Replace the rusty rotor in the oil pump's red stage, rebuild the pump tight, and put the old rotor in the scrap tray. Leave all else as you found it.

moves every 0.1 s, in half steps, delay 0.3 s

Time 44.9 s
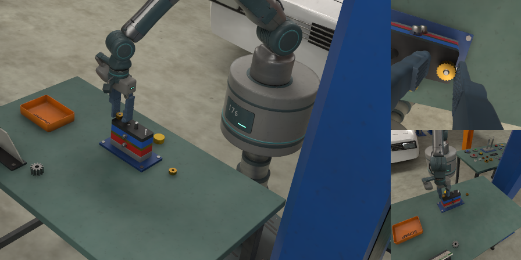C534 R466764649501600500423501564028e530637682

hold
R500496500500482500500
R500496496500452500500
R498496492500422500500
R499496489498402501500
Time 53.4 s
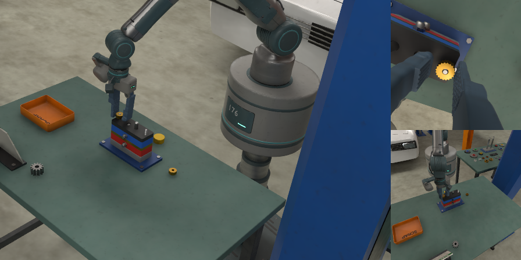C534 R465764650500600499421500561033e530637682

hold
hold
hold
hold
hold
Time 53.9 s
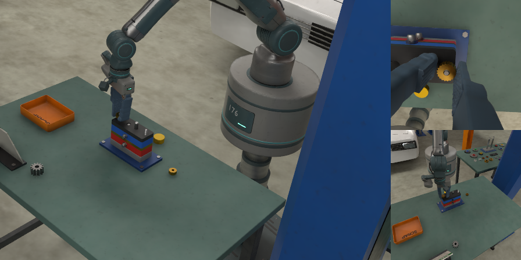C534 R466764650501600500440500580023e530637682

R501496502500486500500
R499496498498454501500
R498496495498422501500
R498496492500398500500
R498496490500384500500
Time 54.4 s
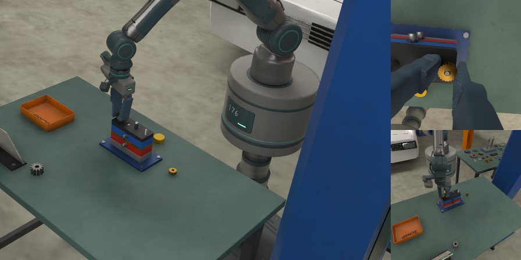C534 R466764649500600500429500571022e531637682

R501496488500380500500
R504496489498380501500
R504496489499380498500
R507496490499380498500
R509496491500380500500
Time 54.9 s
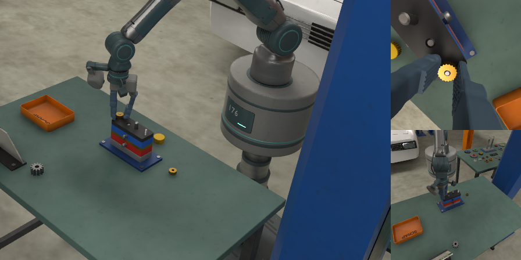C534 R465764647500600500401500487022e530638680

R510496493500378500500
R511496495500378500500
R513496499500380500500
R513496500500380500500
R512496503500380500500
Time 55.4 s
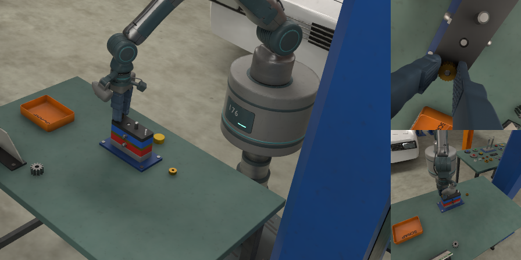C534 R467764644500600500467500406022e531637679

R511496506500378500500
R510496507500378500500
R509496509500380500500
R507496510500380500500
R505496511500380500500
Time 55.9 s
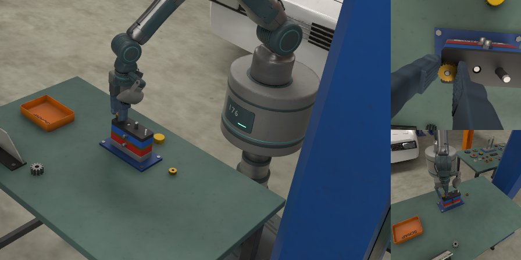C534 R470764645500600500570500428022e533636680

R502496510500380500500
R499496512500378500500
R498496510501378502500
R495496509501380502500
R494496505501380502500
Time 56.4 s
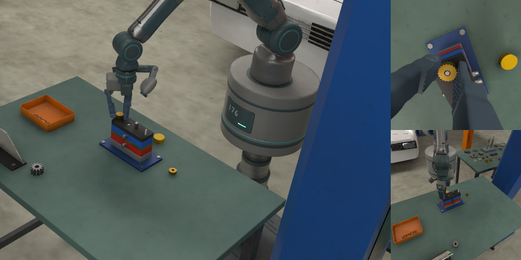C534 R471764648500600500596500529022e533634681

R491496504501380502500
R492496502499384503500
R494496501498398501500
R496496500498422501500
R500496500498460501500
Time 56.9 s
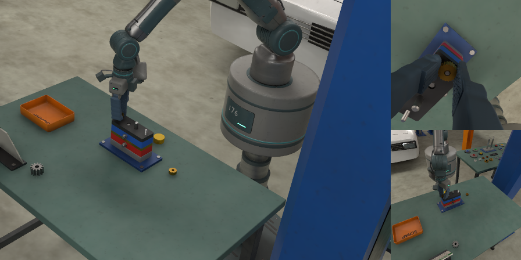C534 R468764650500600500517500599022e532635682

R502496499498488501500
hold
hold
R503496501498500501511
hold
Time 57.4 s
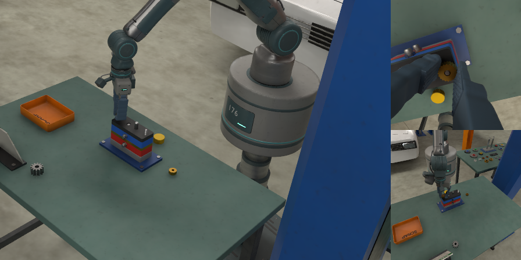C534 R467764650500600500471500596022e531636682

hold
hold
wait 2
R504498500500514500500
R506498504500546500500
R511498506500576500500
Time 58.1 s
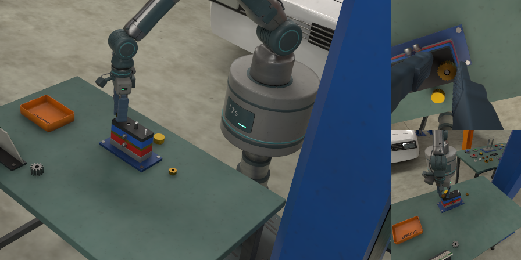C534 R467763650500600500471500596034e531636682

R514496502500600500500
R516496497500614500500
R516498493500620500500
R516498491500622500500
R512496488500622500500
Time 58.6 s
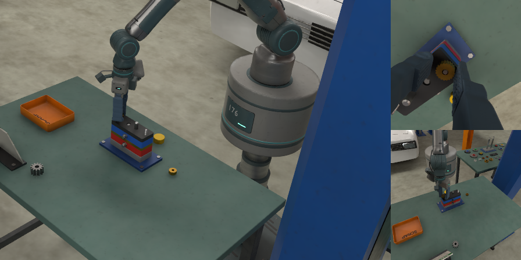C534 R469763651500600499531501595034e533634683

R509496487500620500500
R504498485499620498500
R502498486499620498500
R499498487500620500500
R496496486500620500500
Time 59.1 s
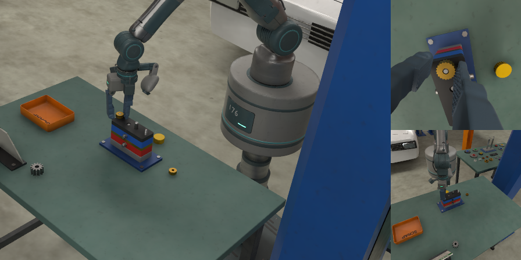C534 R472763648499600500599501515034e534634681

R492498488500622500500
R491498491500622500500
R489498494500620500500
R488496497500620500500
R487498500501620502500
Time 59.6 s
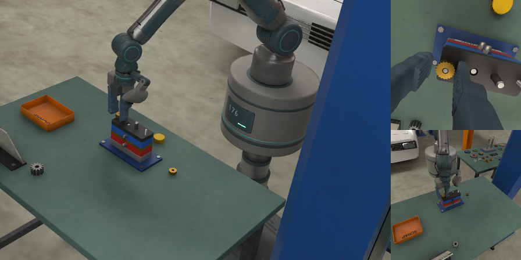C534 R470763644500600500566500425034e533636679

R488498503501620502500
R488498508500620500500
R490496511498622501500
R492498512501622502500
R497496512501620502500
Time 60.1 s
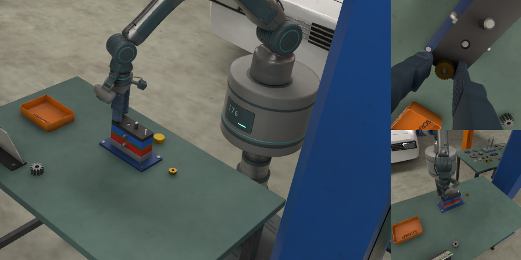C534 R467763644500600501463501407034e531638679

R498498514500620500500
R501498517500620500500
R505498515500620500500
R508498514500614500500
R509498511500602500500
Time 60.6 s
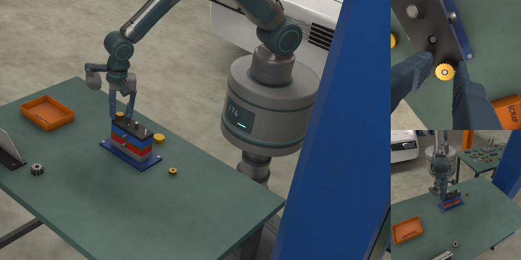C534 R464763647500600500400500492034e530638681

R510498507500576500500
R507496501500540500500
R505498498502512499466
hold
hold
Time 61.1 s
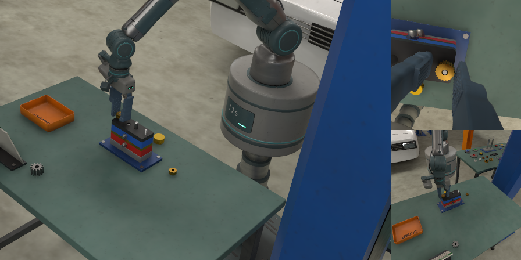C534 R466764650500600499436501576034e530636682

hold
hold
R503496501
R502496499498488501500
R501496497498456501500
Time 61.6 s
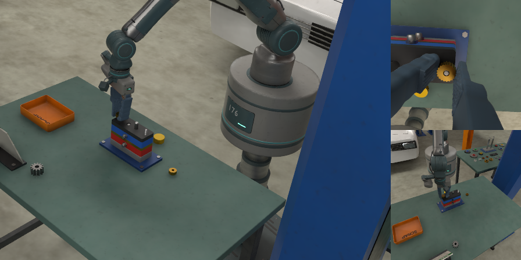C534 R466764650500600500440500580024e531637682

R499496494497422499500
R498496492499398498500
R499496489500384500500
R501496488500380500500
R504496489499380498500
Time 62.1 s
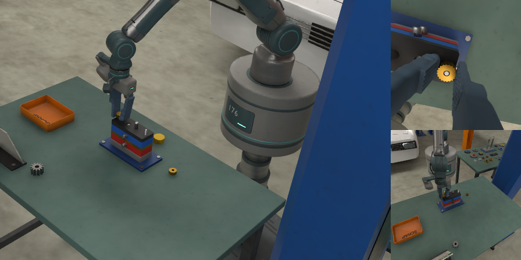C534 R465764649500600500419500558024e531637681

R507496490499380498500
R509496491499380498500
R510496493499378498500
R511496495500378500500
R512496497500380500500
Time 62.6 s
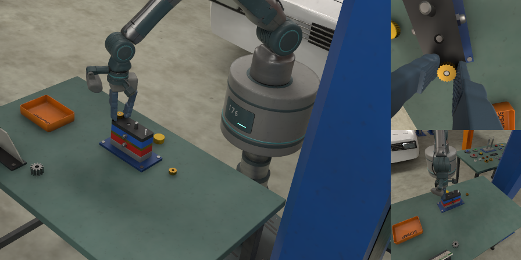C534 R465764646500600500410500456024e531638680

R513496499500380500500
R512496501500380500500
R511496504500378500500
R510496507500378500500
R508496507500380500500
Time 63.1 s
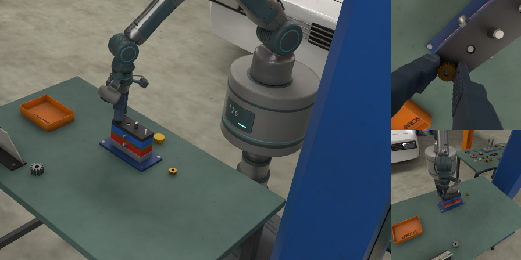C534 R469764644500600500510500401024e532636679

R506496508500380500500
R504496509500380500500
R502496510500378500500
R501496511501378502500
R498496510501380502500
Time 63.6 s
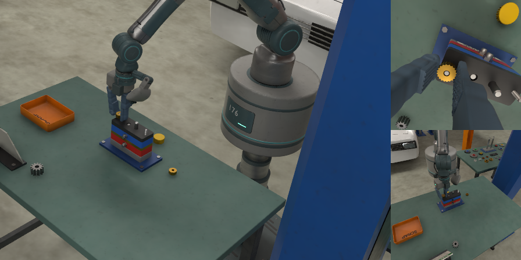C534 R471764646500600500589500454024e533635680

R495496509500380500500
R494496507500378500500
R492496506501378502500
R490496502499380503500
R491496500499386503500
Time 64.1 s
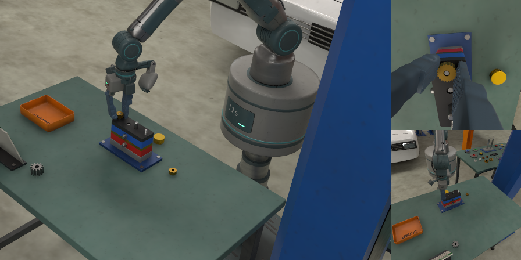C534 R470763649501600500581500559024e533634682

R493496499499398503500
R495496498498422501500
R499496498498460501500
R502496499498488501500
hold
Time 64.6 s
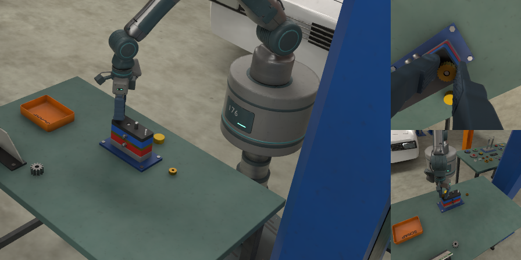C534 R467763650500600500489500599024e532635682

hold
R504496498500500500510
R504496498500500500509
hold
hold
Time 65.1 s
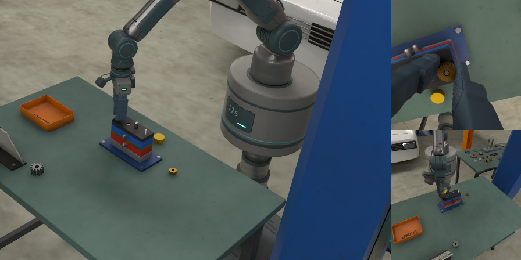C534 R467763650500600500471500596024e531636682

R504496500498514501500
R508496503498546501500
R513496505500578500500
R514496502500602500500
R516498497500614500500
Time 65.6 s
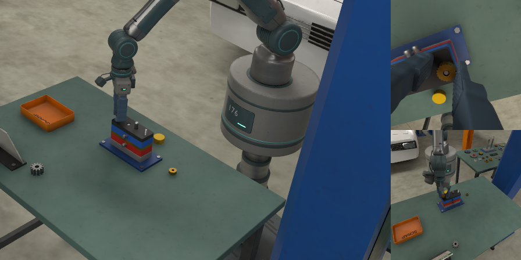C534 R467763650500600500479500598033e531635682

R516498493500620500500
R514496492500620500500
R512496488500620500500
R509498487500620500500
R506498484499620498500
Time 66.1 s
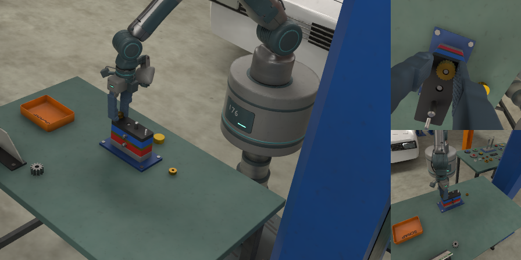C534 R470763650500600500569500572033e533634682

R502498486500620500500
R498496486500622500500
R496496486498622501500
R493498490498620501500
R490498493500620500500
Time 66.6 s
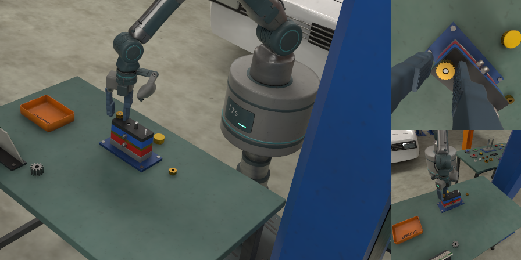C534 R472763646500600501596500471033e534634680

R489498494500620500500
R488498497500620500500
R487498500500620500500
R486496504500620500500
R488498508501622502500
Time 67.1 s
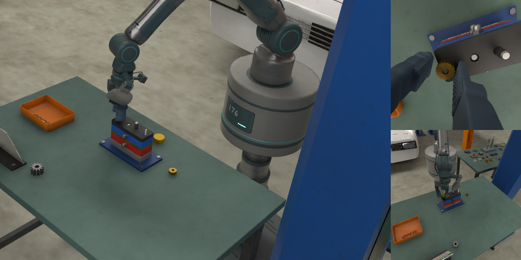C534 R469763644500600500517500401033e532636679

R491498509501622502500
R494498511500620500500
R495496513500620500500
R499496516500620500500
R502498514501620502500
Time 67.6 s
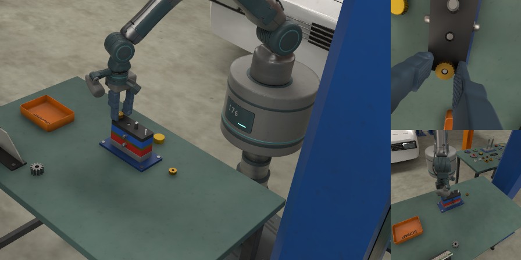C534 R465763645500600500419500441033e530638679

R505498515500620500500
R507498515500614500500
R508498512500602500500
R510498507502578499500
R509498500502540499500
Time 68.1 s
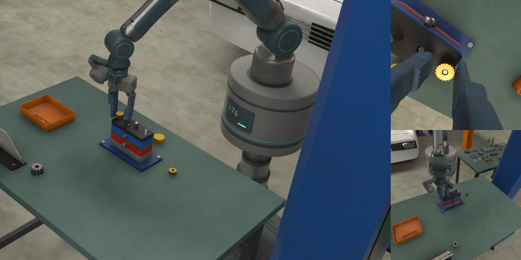C534 R465763649500600499411501545033e530637682

R507498497500512500467
hold
hold
hold
hold
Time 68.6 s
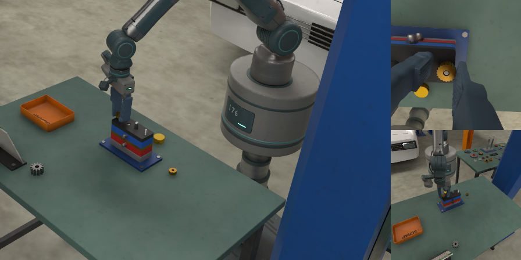C534 R466763650500600500440500580033e531636682

hold
R500496500500486500500
R499496498500454500500
R498496495500422500500
R497496493500398500500
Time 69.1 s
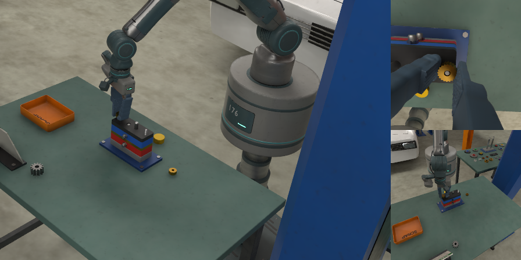C534 R466763649500600500439500579022e531636682

R498496490498386501500
R499496489498380501500
R501496488500380500500
R504496489500380500500
R507496490499380498500
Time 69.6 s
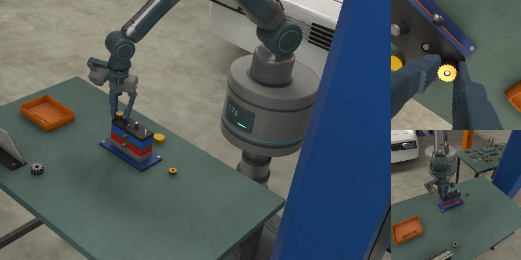C534 R465763647500600500400500509022e530637681

R509496491499378498500
R510496493500378500500
R511496495500380500500
R512496497499380498500
R512496501500380500500
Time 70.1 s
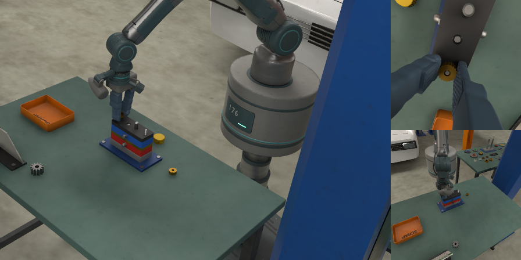C534 R467763645500600500457500410022e531637679

R512496503500378500500
R511496504500378500500
R510496507500380500500
R508496507500380500500
R504496509500380500500
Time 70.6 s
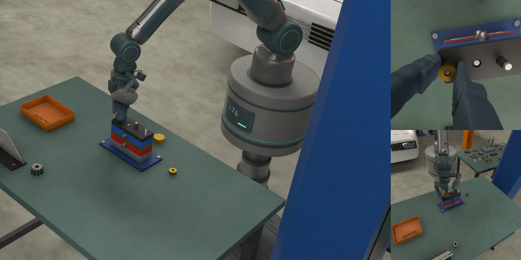C534 R470763645500600500552500415022e533636679

R502496510500380500500
R501496511500378500500
R498496510500378500500
R497496508501380502500
R494496507499380503500
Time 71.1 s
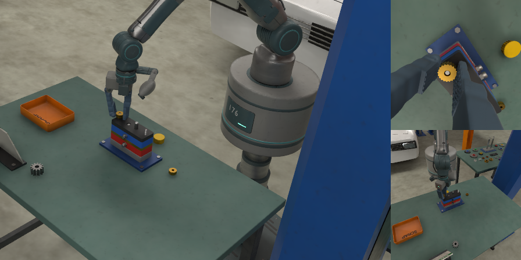C534 R471763648500600500600500508022e533634681

R493494508500380500500
R491494504500380500500
R492496502500384500500
R494496501500398500500
R496496500498422501500
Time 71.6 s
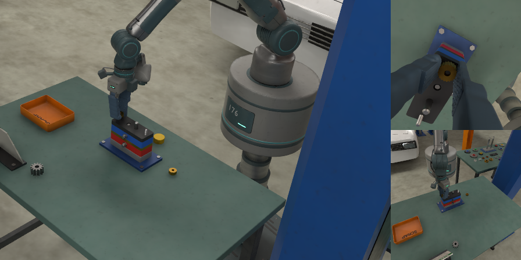C534 R469763650500600500527500596022e532635682

R498496501499460503500
R501496502501488502500
hold
hold
hold
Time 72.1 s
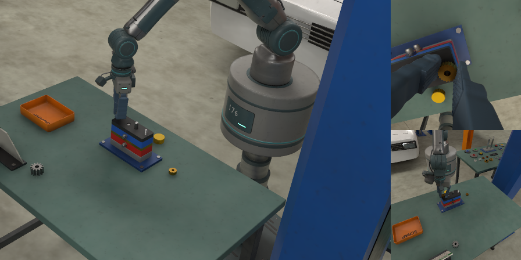C534 R467763650500600500471500596022e532635683

hold
R503498501
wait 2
R503484501
R503470501
R501460502500502500500
R497460503500508500500
R485474511500530500500
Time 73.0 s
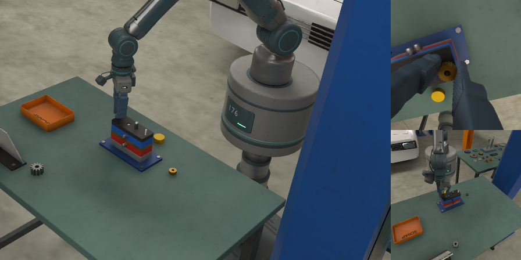C534 R467761650500600500471500596022e532635683

R471494522500554500500
R456514533500576500500
R448528539500590500500
R450548536498586501500
R461566531499572503500
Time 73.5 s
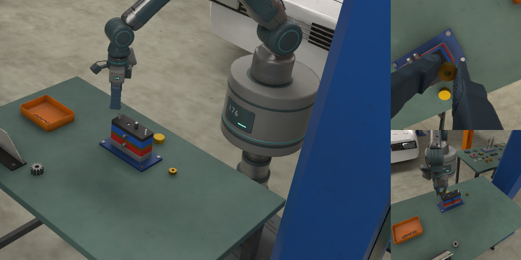C534 R462755653500600500499500600022e533633685

R474576521501550502500
R486578513501530502500
R494578505501516502500
R499576503
R503564501500502500500
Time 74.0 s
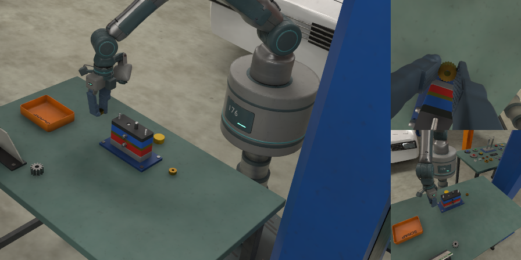C534 R451772661500600500559500581022e521645687

R503546501
R502526499
R504514498
R504506498
R503504501
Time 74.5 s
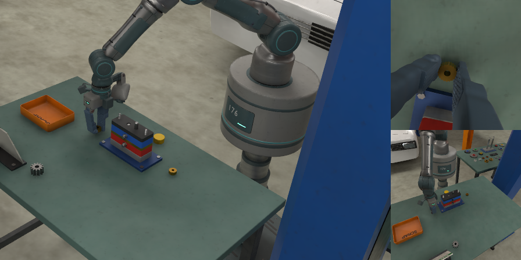C534 R451789662501600500563500577022e514656685

hold
hold
hold
R502500499500500500515
hold
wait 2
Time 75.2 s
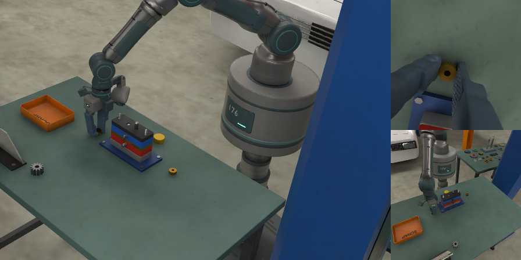C534 R451791662500600500563500578022e514658685

hold
hold
R504492500
R505482502
R506458504
R503428503
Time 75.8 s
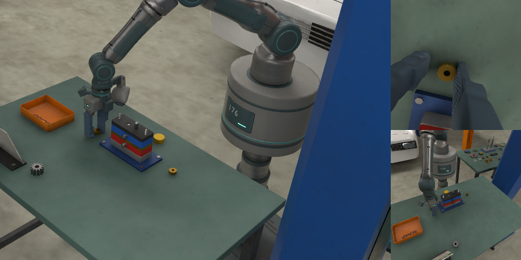C534 R451791662500600500563500578038e514658685

R508406498500500500530
R515398493
R526400486502500499500
R541406479
R557418470503500497500
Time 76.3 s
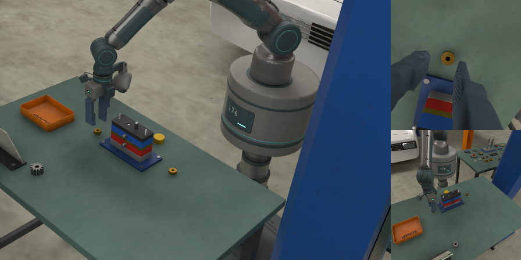C534 R452775662500600500563500578042e518649687

R573436462505500496500
R585456455506500495500
R590472452506500495500
R587488454505500496500
R578504460504500494500
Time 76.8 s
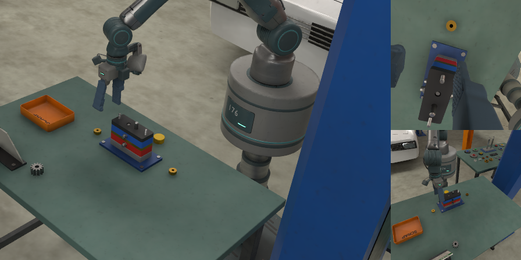C534 R465755655502600503563497577068e532633686

R557524472
R532548483501500497500
R513558494
R504554498
R503540501
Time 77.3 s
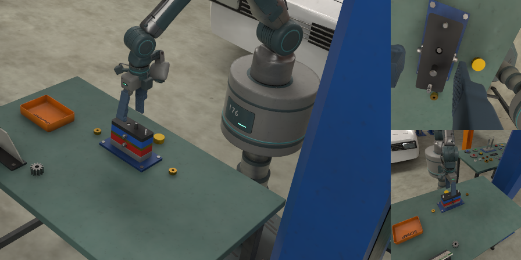C534 R484758644505600507563492577068e541629678

R500522500
R499508498
hold
hold
hold
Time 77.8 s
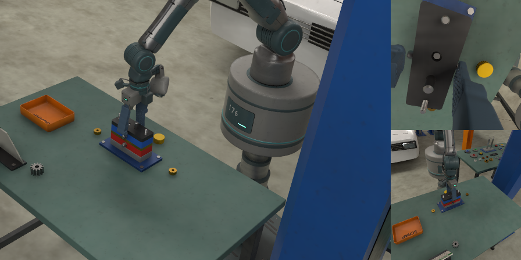C534 R484768644505600507563491577068e537634675

R503498501500500500460
R503498501500500500460
R503498501500500500460
R503496501500500500460
R503496501500500500490
R503496501500500500490
R501488502500500500490
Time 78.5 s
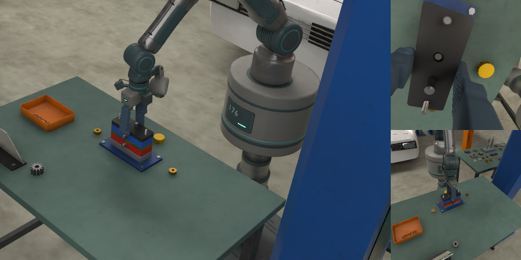C534 R484768643505600506563492577056e537634675

R501474502
R501452502
R502430499
R506422499
R513432499
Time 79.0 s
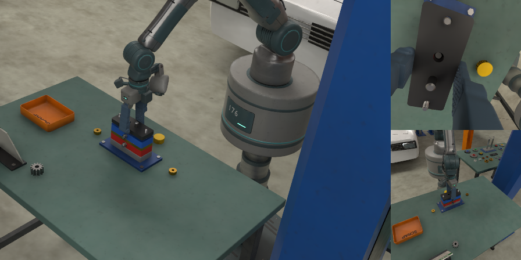C534 R484763643506600507563491577055e538632677

R533456500
R561480499
R587500498
R601512500
R606524500
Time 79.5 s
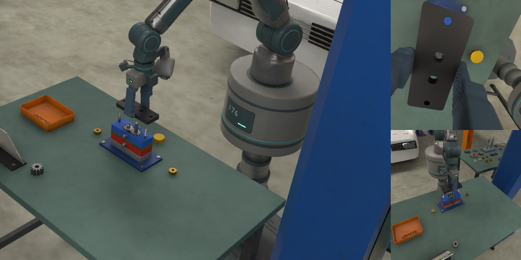C534 R489750643506600507563491577055e545625680

R603534499
R594546499
R581558498
R564570501
R547576501
